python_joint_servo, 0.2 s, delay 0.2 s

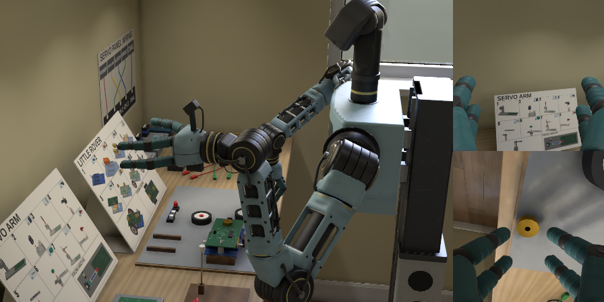R joints 50 88 -84 132 51 -77 38, 317 -374 42, 7 -27 -96, 96 27 -1, 39, tips 19 -27 131, 19 28 131, -19 27 131, -19 -27 131. L joints 24 29 38 136 58 -85 88, 470 372 486, 98 -19 -7, -19 -98 3, 112, tips 19 66 131, 19 -66 131, -19 -66 131, -19 66 131. Torso joints 680. Base. Camera 82 1598 980, 17 -91 -37, -98 -18 0
right.servo_j([0.878, 1.527, -1.464, 2.306, 0.898, -1.339, 0.672])
right.gripper.move(0.039)
right.move_thumb(0.019, -0.027, 0.131)
right.move_index(0.019, 0.028, 0.131)
right.move_middle(-0.019, 0.027, 0.131)
right.move_ring(-0.019, -0.027, 0.131)
left.servo_j([0.420, 0.505, 0.667, 2.368, 1.010, -1.489, 1.539])
left.gripper.move(0.112)
left.move_thumb(0.019, 0.066, 0.131)
left.move_index(0.019, -0.066, 0.131)
left.move_middle(-0.019, -0.066, 0.131)
left.move_ring(-0.019, 0.066, 0.131)
torso.move(0.680)
base.move(0.000, 0.000, 0.000)

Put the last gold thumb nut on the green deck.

right.servo_j([0.857, 1.509, -1.477, 2.286, 0.870, -1.320, 0.689])
right.gripper.move(0.038)
right.move_thumb(0.019, -0.025, 0.131)
right.move_index(0.019, 0.025, 0.131)
right.move_middle(-0.019, 0.024, 0.131)
right.move_ring(-0.019, -0.024, 0.131)
